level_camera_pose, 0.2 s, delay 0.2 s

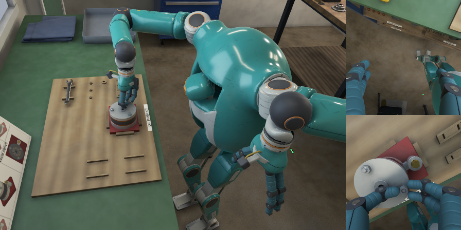R -127 734 813, 0 100 -1, 31 1 95, 13, tips 0 -15 129, 12 14 131, -12 15 131. L 238 557 358, -1 100 -1, -43 0 90, 126, tips 0 75 145, 12 -74 147, -12 -74 147. Base. Camera 822, 5 69 72, 100 -7 0
R468684453500600499531501595013t500500500i500500500m500500500 L559639340499600499457500590126t500500500i500500500m500500500 B500500500

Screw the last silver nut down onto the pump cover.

R468684453500600499532501595004t500504501i500495500m500495500
